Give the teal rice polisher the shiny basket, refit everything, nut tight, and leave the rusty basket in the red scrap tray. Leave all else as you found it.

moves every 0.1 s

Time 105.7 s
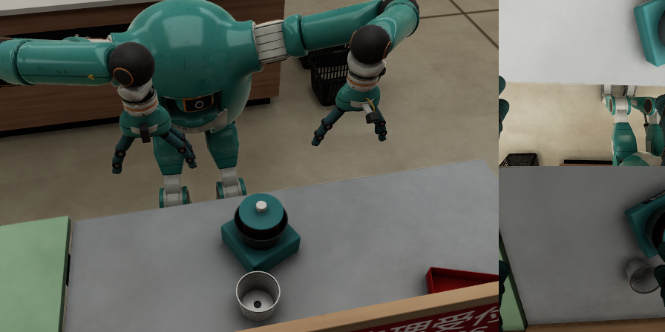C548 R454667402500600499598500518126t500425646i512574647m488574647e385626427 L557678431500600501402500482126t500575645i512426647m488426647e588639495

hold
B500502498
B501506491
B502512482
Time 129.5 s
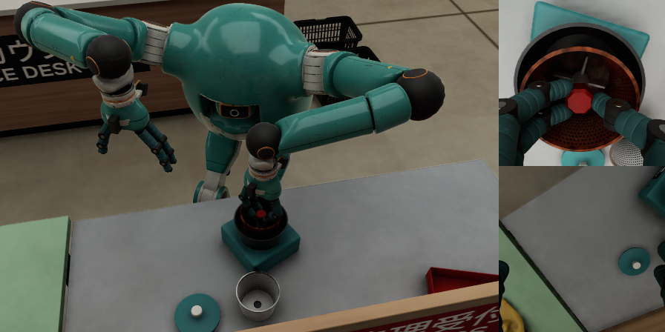C548 R443667407500600500597500474126t500425646i512574647m488574647e392626459 L509713403501600500581499442015t500516645i512485646m488485646e580636416

L500498501500449500500e499493503
L500498501500468501500
hold
L500498500500499500500
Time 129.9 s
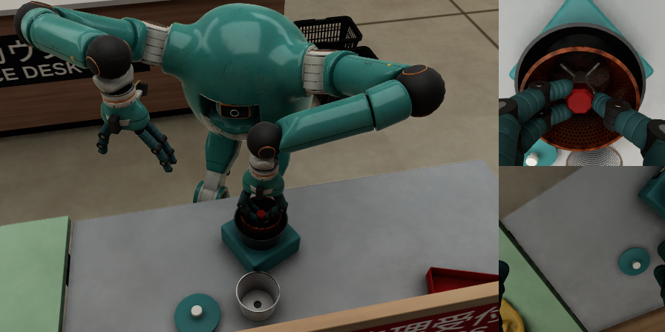C548 R444667407500600500597500474126t500425646i512574647m488574647e392626459 L509713403500600500597500477015t500516645i512485646m488485646e579634417

hold
Lt500488496i500510497m500508498
Lt500496499i500503499m500503499
Lt500501500i500499500m500499500
L500498500t500502500i500498500m500498500
L500498500500504500500t500503499i500497499m500497499
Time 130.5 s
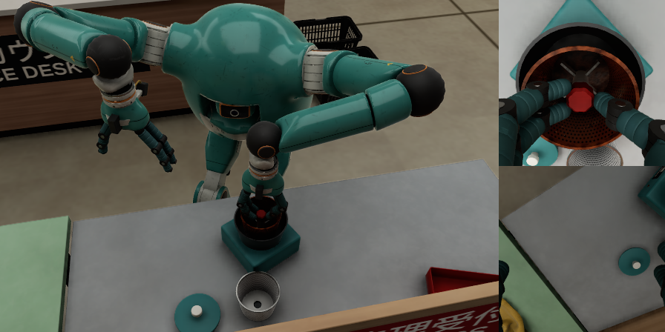C548 R444667407500600500597500474126t500425646i512574647m488574647e392626459 L509713403500600500597500476019t500519645i512482647m488483646e579634417

L500498500500522500500
L500499500500542499500i500498500m500498500e501504498
L500500499500552499500t500501501i500498501m500498501
L500500499500554500500t500502501i500498501m500498501e501505498
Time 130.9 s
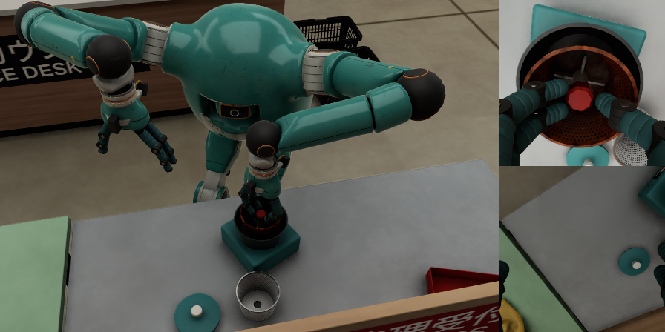C548 R443667407500600500597500474126t500425646i512574647m488574647e392626459 L509712403500600500564500424024t500521645i512480646m488480646e580636416

L499500500500553500500
L499500500500553500500i500499500m500498500
L499500500500553500500i500499500e501505498
L500500500500553500500
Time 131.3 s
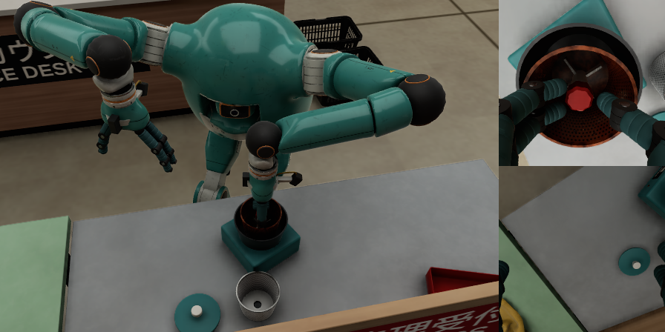C548 R444667407500600500597500474126t500425646i512574647m488574647e392626459 L508712403500600500490500401026t500522645i512479647m488479646e580638415

L499500501500554499500
L499500500499554499500e501504498
L499500500499554500500
L500500501500553500500
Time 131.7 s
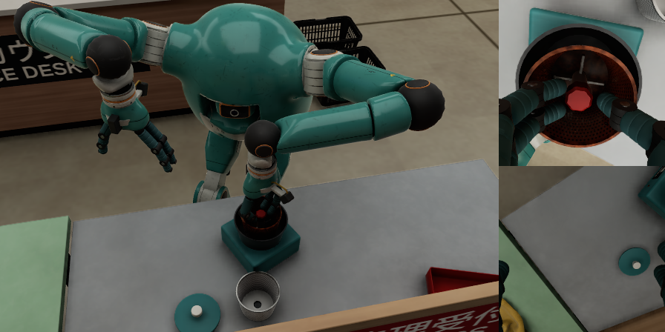C548 R443667407500600500597500474126t500425646i512574647m488574647e392626459 L508712403500600500421500439027t500522645i512479647m488478646e581640414

L500500501500553500500e500506498
L500500500500553500500
L500500501500554500500e500503499
L500500501500554500500
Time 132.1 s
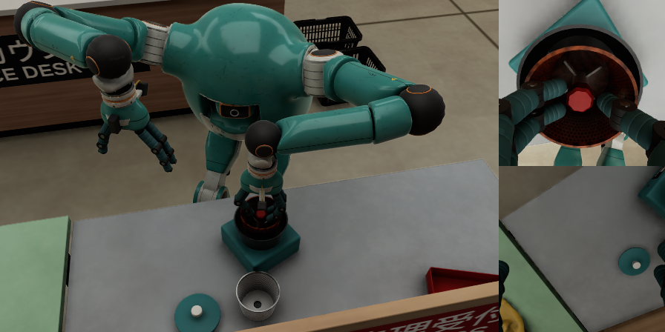C548 R444667407500600500597500474126t500425646i512574647m488574647e392626459 L508712404500600500401500516027t500522645i512479647m488478646e581643413

L500500501500554500500
L501501501500553499500e501506498
L501500500499553500500
L500500500499553500500e500504499
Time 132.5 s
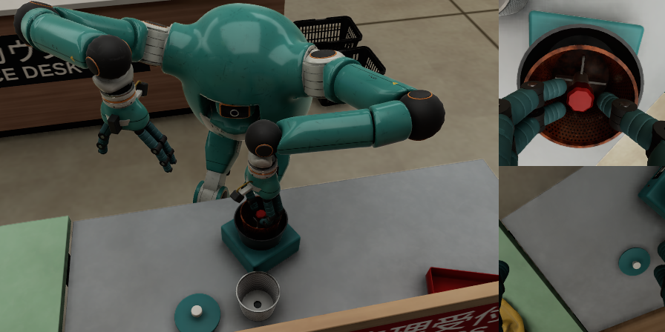C548 R443667407500600500597500474126t500425646i512574647m488574647e392626459 L508712404500600500443500582027t500522645i512479647m488478646e582645412

L500500500500553500500
L500500501500553499500e500502499
L501500500500553499500
L501500500500554500500
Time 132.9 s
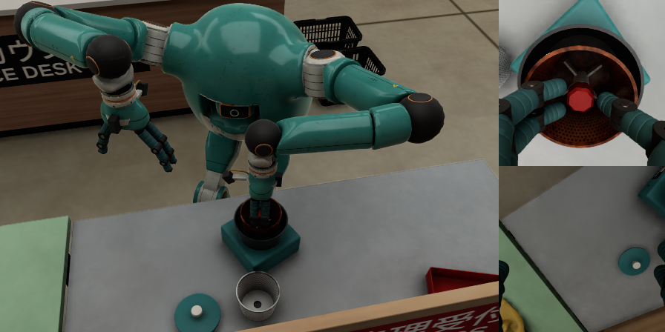C548 R443667407500600500597500474126t500425646i512574647m488574647e392626459 L508712404501600500520500598027t500522645i512479647m488478646e582647412

L501501500500553500500e501505499
L501502500500553500500
L500501500500554500500
L501501499500550500500t500496500i500504500m500503500e501502500
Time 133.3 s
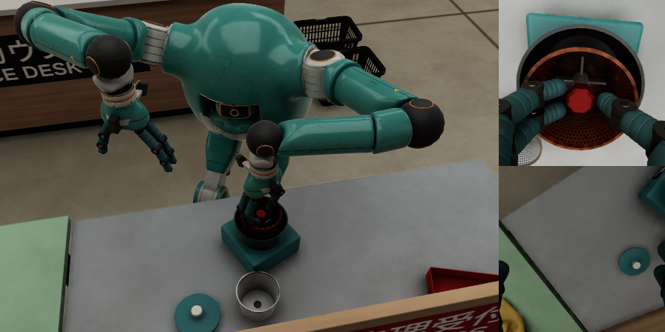C548 R444667407500600500597500474126t500425646i512574647m488574647e392626459 L509713404500600500584500554027t500522645i512479647m488478646e583650411

L500501499500531500500t500495500i500505500m500504500
L500501500500511500500t500495500i500505500m500504500
L500501500t500498500i500505500m500504500
L500501500500496500500t500501500i500504500m500504500
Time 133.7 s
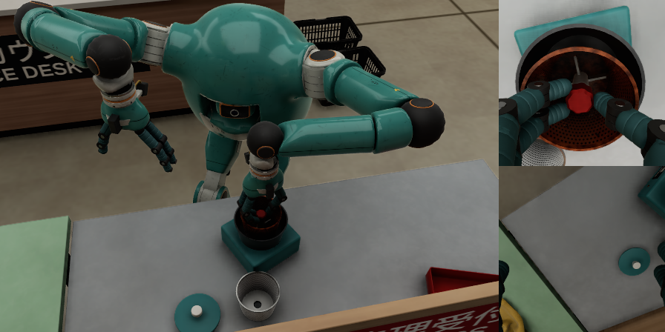C548 R444667407500600500597500474126t500425646i512574647m488574647e392626459 L509713404500600500593500538018t500518646i512484647m488482646e583650412

L500500500500477500500t500501500i500501500m500504501
L500500500500458500500t500495498i500503498m500502499
L500500500500449500500t500488495i500507497m500505497
L500500500500446500500t500486495i500509496m500508496e498495501
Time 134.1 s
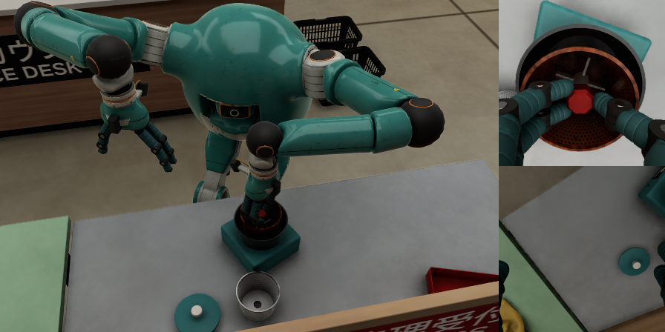C548 R443667407500600500597500474126t500425646i512574647m488574647e392626459 L509713404500600500553500585016t500517645i512485646m488484646e583649411

L499500500500446500500i500510497m500509497
L499500500500447500500t500486495i500511496m500510497e498494501
L500499500500446500500t500488496i500510497m500508498
L500499500500446500500t500489496i500509497e499493502
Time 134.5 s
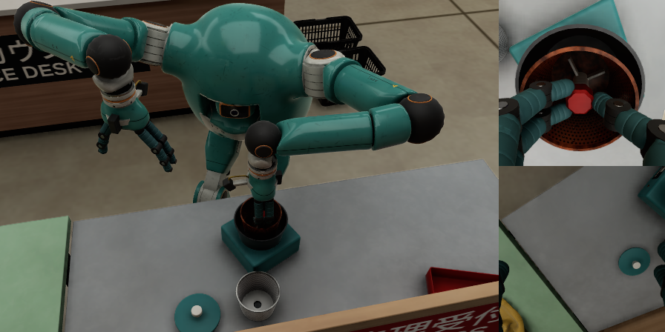C548 R443667407500600500597500474126t500425646i512574647m488574647e392626459 L508713404500600500475500597015t500517645i512485646m488484646e582647412

L500500500500446501500
L500500500500447501500t500487495i500510496m500509497
L500500499501447500500t500489496i500509497m500508497e498495501
L500500499501446500500t500488496
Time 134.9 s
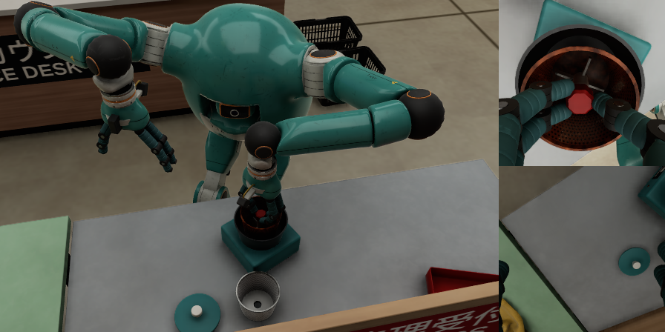C548 R443667407500600500597500474126t500425646i512574647m488574647e392626459 L508713404500600500413500549015t500517645i512486646m488484646e581645412

L500500500500446500500t500486494i500511496m500509496
L500500500500447500500t500489496i500509497m500507497e499493502
L500500500500447500500t500488495m500508497
L500500500500446500500t500486494i500511496m500509497
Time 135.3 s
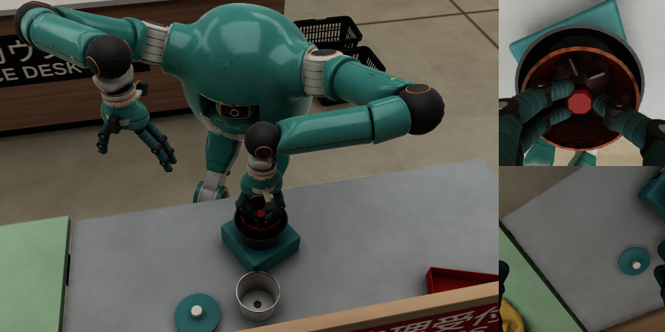C548 R444667407500600500597500474126t500425646i512574647m488574647e392626459 L508713403500600500405500470015t500517645i512485646m488484646e581642413

L500500500500446500500t500488495i500510496m500508497e499494502
L500500500500447501500t500486495i500511496m500509497
L500500500500447501500t500488495i500509496m500508497
L500500500500446500500e499494502
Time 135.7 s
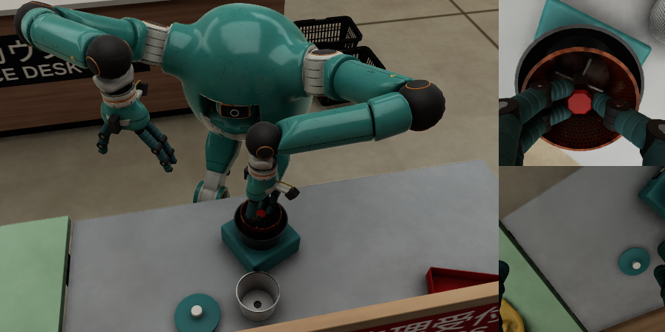C548 R444667407500600500597500474126t500425646i512574647m488574647e392626459 L508713403500600500456500410015t500517645i512486646m488484646e581641414

L500500500500446500500t500486494i500511496m500509497
L500499500500446501500t500485493i500512495m500511496
L500499500500447501500t500484493i500513495e499493503
L500499500500447500500
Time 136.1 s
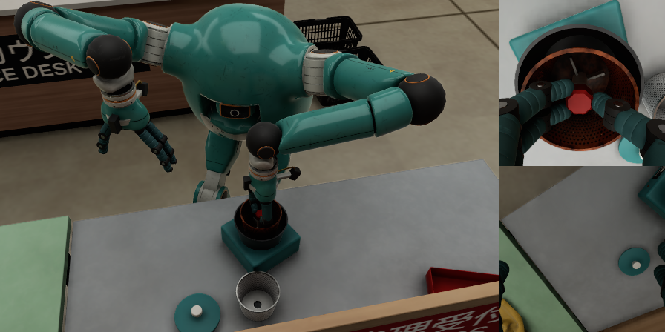C548 R444667407500600500597500474126t500425646i512574647m488574647e392626459 L509713403500600500534500406014t500516645i512485646m488484646e580638415

L500498500500446500500
L500498500500446501500e499494503
L500498500500447501500
L499498500500450500500
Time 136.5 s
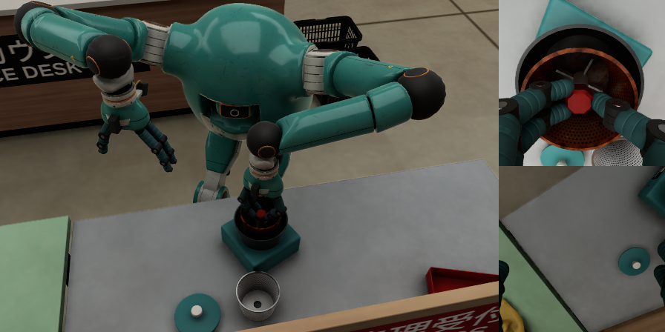C548 R444667407500600500597500474126t500425646i512574647m488574647e392626459 L509713403500600500591500459015t500516645i512485646m488484646e580635416

L499498500500468500500e497494502
hold
hold
hold
L500500500500500500500
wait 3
L500500500
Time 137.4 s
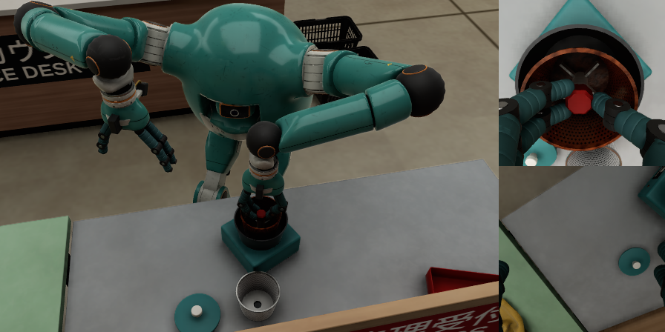C548 R444667407500600500597500474126t500425646i512574647m488574647e392626459 L509713404500600500597500477014t500516645i512485646m488484646e579634417

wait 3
L500499499t500489496i500509497m500508498
L499498499t500497499i500503499m500502499
L499497499t500501500i500499500m500499500
L499497499499504500500t500502500i500498500m500498500
L499497499499523500500t500503500i500497500m500497500
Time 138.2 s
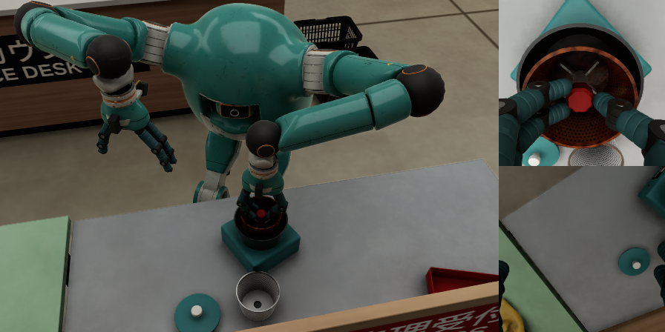C548 R444667407500600500597500474126t500425646i512574647m488574647e392626459 L509712403501600500595499470020t500519646i512483647m488482646e579634417

L500498499500543500500i500497500m500497500
L500499499500551500500t500502499e502506498
L500500499500553500500t500502500i500497500
L499500500500554500500
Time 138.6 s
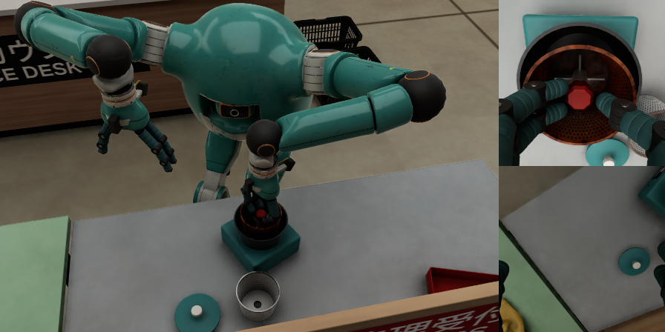C548 R444667407500600500597500474126t500425646i512574647m488574647e392626459 L509712403500600500548500412025t500521645i512480647m488480646e580637416

L499500500500553499500m500499500e500503498
L499500500500553499500
L499500500500553500500
L500500500500553500500t500501500
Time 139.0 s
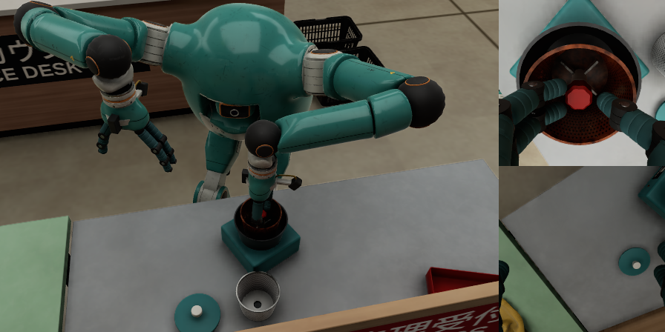C548 R443667407500600500597500474126t500425646i512574647m488574647e392626459 L508712403500600500470500405026t500522645i512479647m488479646e580639414

L500500500500554500500e501504499
L499500501500553500500
L499500501499553500500
L500501501499553500500e500505498
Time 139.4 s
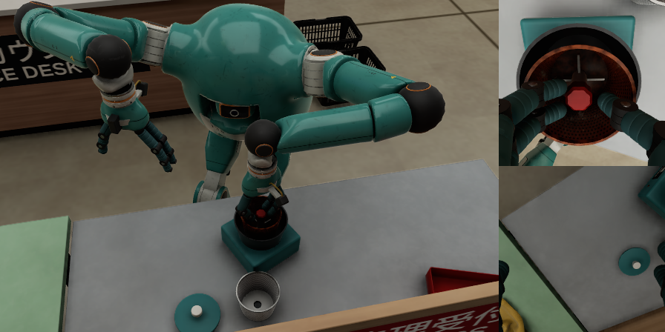C548 R443667407500600500597500474126t500425646i512574647m488574647e392626459 L508712403500600500410500456027t500523645i512479647m488479646e581642414

L500500500500553499500
L500500501500553499500
L500500501500554500500e501504499
L500500501500554500500
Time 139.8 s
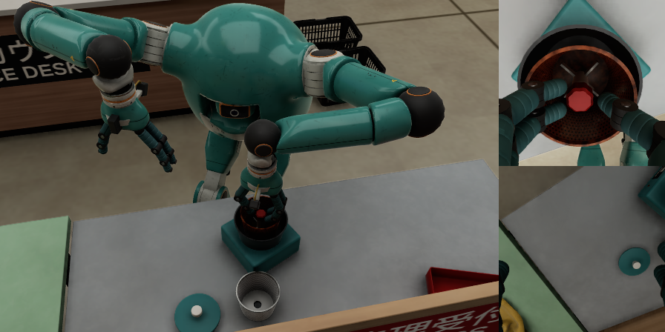C548 R444667407500600500597500474126t500425646i512574647m488574647e392626459 L508712404500600500406500535027t500523645i512479647m488479646e581644413

L500500501500553500500
L501501500500553500500e500504499
L501500500500553500500
L501500500500553500500
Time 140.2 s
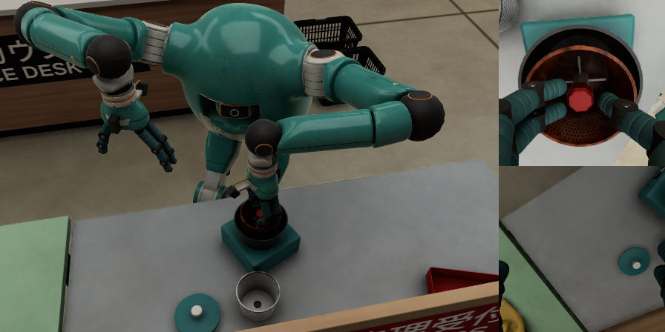C548 R444667407500600500597500474126t500425646i512574647m488574647e392626459 L508712404500600500460500592027t500523645i512479647m488479646e582646412

L501500500500553500500e501505499
L500500500499553500500
L500500500499553500500e501504499
L501501500500554499500
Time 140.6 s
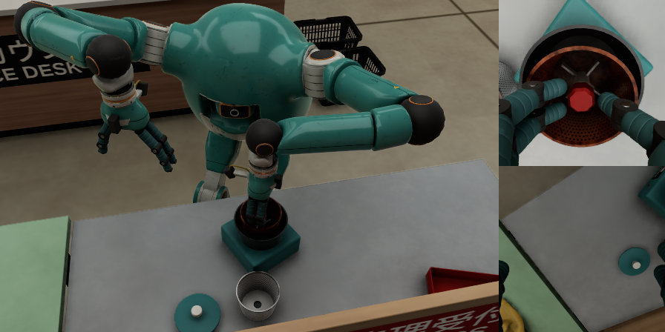C548 R444667407500600500597500474126t500425646i512574647m488574647e392626459 L508712404500600500538500592027t500523645i512479647m488479646e582648412

L501501500500554499500e501503499
L501502500500553500500
L500501499500549500500t500496500i500504500m500504500
L500501499500531500500t500495500i500505500
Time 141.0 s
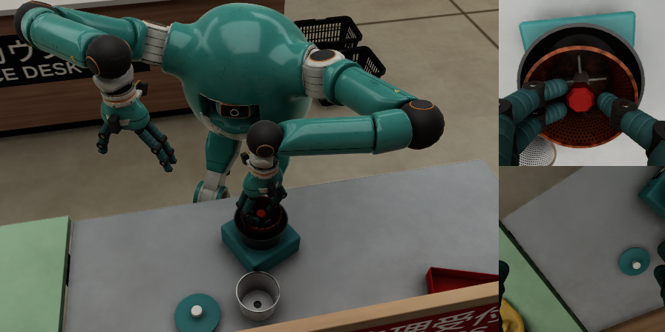C548 R444667407500600500597500474126t500425646i512574647m488574647e392626459 L509712404500600500591500542024t500521645i512481647m488480646e583650411

L500501500500512500500t500495500i500505500m500504500
Lt500495500i500505500m500505500
L500500500500496500500t500499500i500501500m500500501
L500500500500477500500t500494498i500504498m500503499e499496501
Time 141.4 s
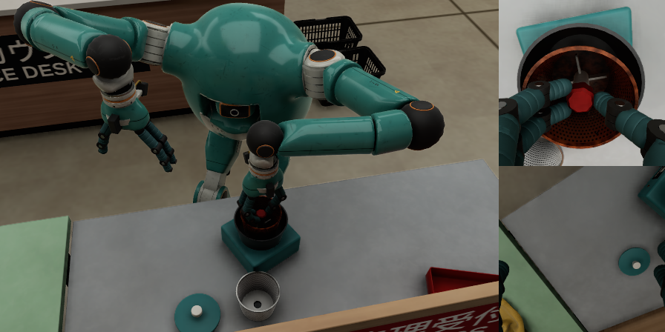C548 R444667407500600500597500474126t500425646i512574647m488574647e392626459 L509713404500600500590500544018t500519646i512483647m488483647e583651411

L500501500500457500500t500489495i500508496m500507497
L499500500500448500500t500485493i500511495m500511495e499495501
L499500500500447500500t500486494i500511496
L499499500500447501500t500489496i500509498m500507498e499494502
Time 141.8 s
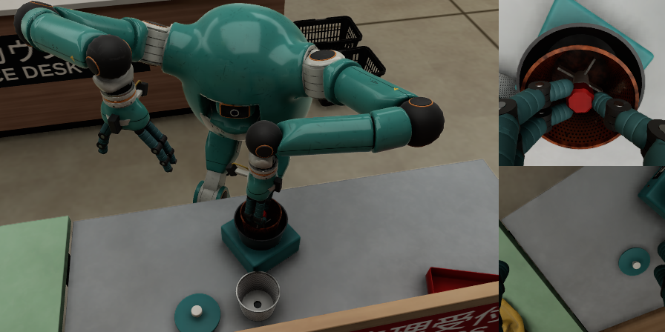C548 R444667407500600500597500474126t500425646i512574647m488574647e392626459 L509713404501600500534500594015t500517645i512485646m488485646e582649411

L499499500500447501500t500488496m500507498
L499499500500446500500t500486494i500510496m500509497
L498500500500446500500t500488495i500509496m500508497e498493501
L499500499500446501500i500509497m500507498
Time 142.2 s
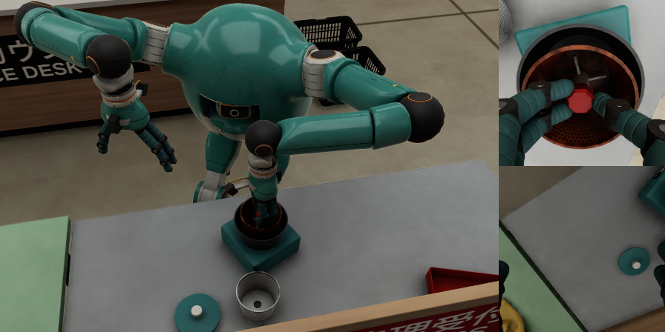C548 R444667407500600500597500474126t500425646i512574647m488574647e392626459 L508713404500600500455500589015t500517645i512485646m488485646e582646412

L499499499500447501500m500508497
L499500499500447500500t500486494i500510496m500509496e498494501
L499500499500446500500t500485493i500512495m500511496
L499499499500447501500t500484493i500513495
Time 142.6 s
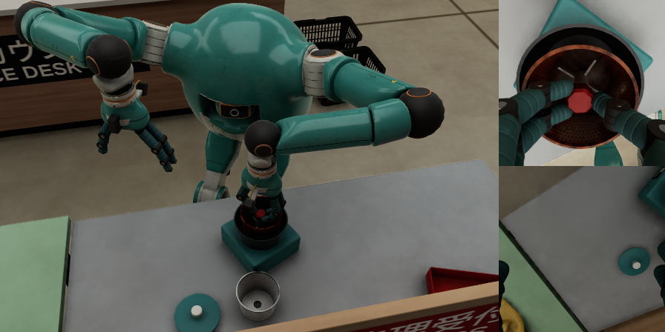C548 R444667407500600500597500474126t500425646i512574647m488574647e392626459 L508713404500600500404500529015t500516645i512485646m488485646e581644413

L499499498500447501500e499494502
L500500498501446500500
L500499499500446500500
L500499499500447500500e499494502
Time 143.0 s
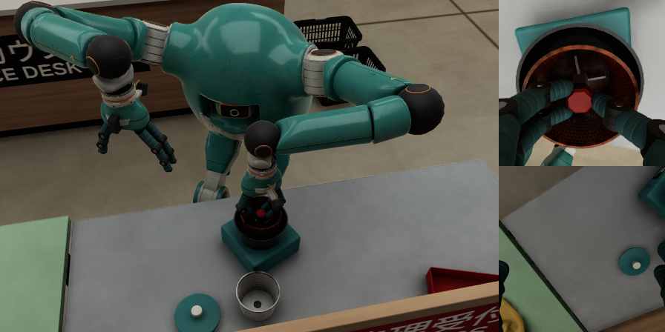C548 R443667407500600500597500474126t500425646i512574647m488574647e392626459 L508713403501600500413500451015t500516645i512485646m488485646e581642413

L500500499500447501500t500487495i500511496m500509497
L500499499500446501500t500489496i500509497m500507498
L500499499500446500500t500488495i500510496m500509497e499494502
L501500499500447500500t500489496i500509497m500507498
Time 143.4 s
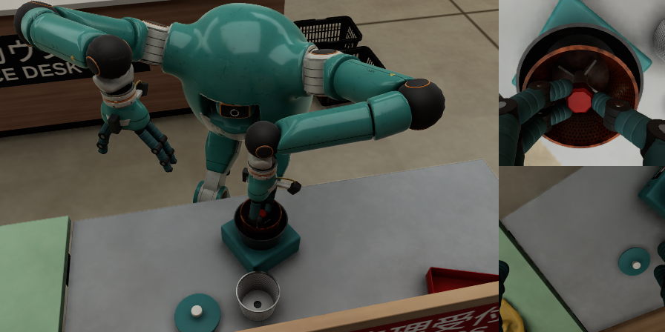C548 R444667407500600500597500474126t500425646i512574647m488574647e392626459 L508713403500600500475500403015t500516645i512484646m488484646e580640414

L501500499500447500500e499493503
L501499500500447500500t500488495i500511496m500509497
L500499500500446501500t500486494i500513495m500510496
L501500500500446501500t500485494i500514495m500512496e500494503
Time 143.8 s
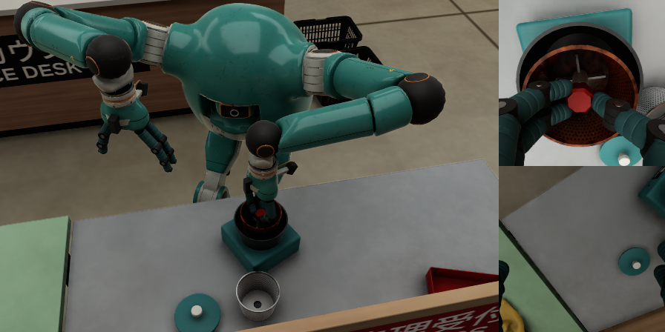C548 R444667407500600500597500474126t500425646i512574647m488574647e392626459 L509712403500600500553500415015t500516645i512484646m488485646e580638415

L501499500500447500500
L500499501500447500500
L500500501501450500500e498493503
L501500500501469500500
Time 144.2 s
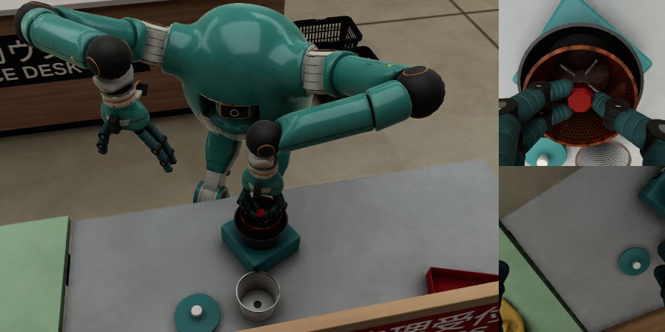C548 R443667407500600500597500474126t500425646i512574647m488574647e392626459 L509712403500600500596500473014t500516645i512485646m488485646e579635416

L500499500500489500500
Lt500487495i500512496m500509497
Lt500489496i500510497m500507498
L500498500500501500500
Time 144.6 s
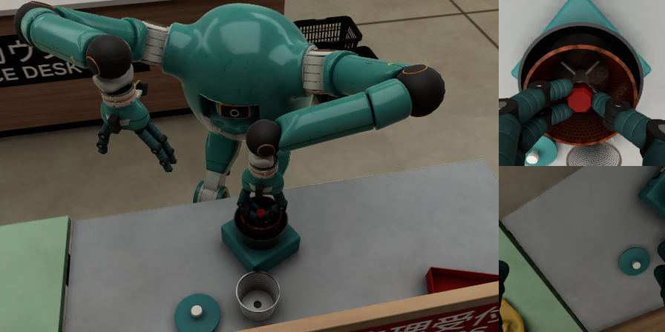C548 R444667407500600500597500474126t500425646i512574647m488574647e392626459 L509712403500600500597500477015t500516645i512484647m488485647e579634417

L502488499500503500500i500510496m500507497
L505478497500506500500
L513478490500512500500
L523484483500516500500
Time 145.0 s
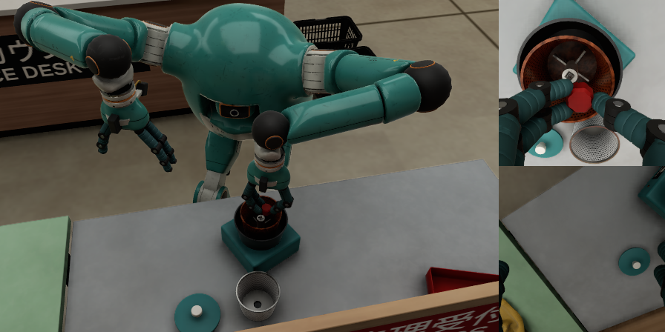C548 R443667407500600500597500474126t500425646i512574647m488574647e392626459 L513704400500600500593500464015t500516645i512485646m488485646e583633419

L532492475500518500500
L538501470500519500500
L538514471500519499500e521513508
L534526473499519499500t500487495i500511496m500508497
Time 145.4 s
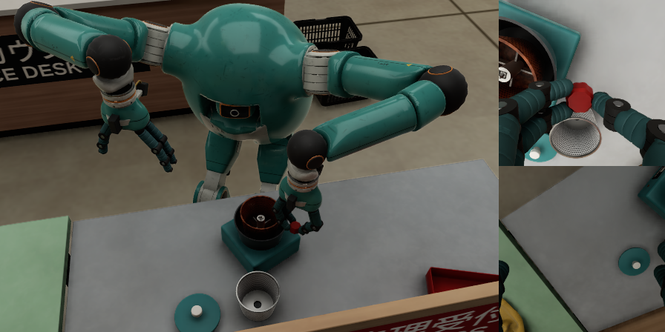C548 R444667407500600500597500474126t500425646i512574647m488574647e392626459 L529707388500600500580500440015t500516645i512485646m488485646e593639423

L530534476499519500500t500489496i500510497m500507498
L528539478500518500500
L523543482500518500500i500510496
L517545486499519500500
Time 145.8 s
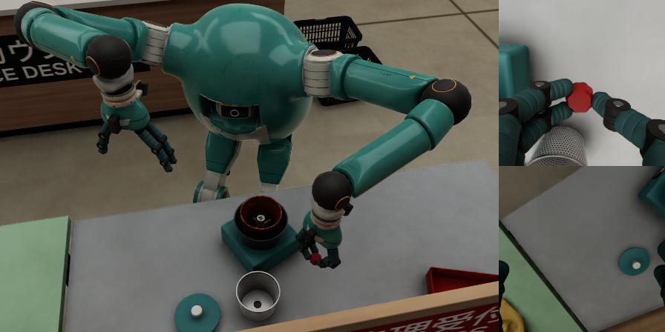C548 R444667407500600500597500474126t500425646i512574647m488574647e392626459 L540725380500600501560501420015t500516645i512484646m488485646e598646423

L512543490499518500500t500488495i500512495m500508497e498510494
L508538493499516500500t500486494i500513495m500510496
L504531497499510500500t500484493i500514495m500511496
L502524499t500487494i500512495m500508497
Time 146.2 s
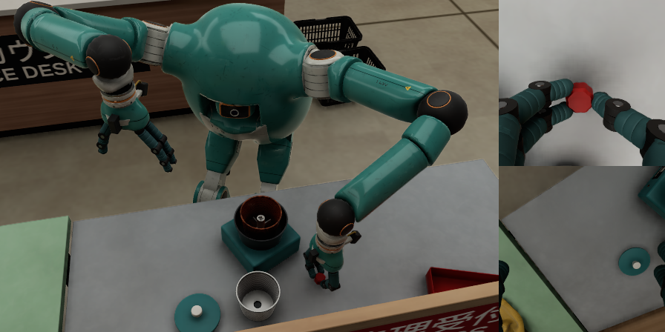C548 R443667407500600500597500474126t500425646i512574647m488574647e392626459 L544740377500600500543500410015t500516645i512485646m488485646e597651420

L500515499t500489496i500510496m500506498
L500509500
L500505500
L500503500
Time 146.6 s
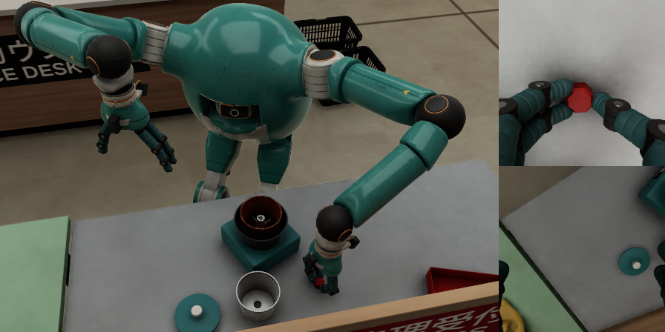C548 R444667407500600500597500474126t500425646i512574647m488574647e392626459 L544744377500600500543500410015t500516645i512485646m488485646e596653419

L500502500
hold
Lt500487495i500511496m500508497
Lt500486494i500512495m500509497
Lt500488495i500510496m500507497
Lt500496499i500503499m500502499
Lt500501500i500499500m500499500
Lt500502500i500498500m500498500
L500502501t500503500i500497500m500497500
Lt500504500i500496500m500496500
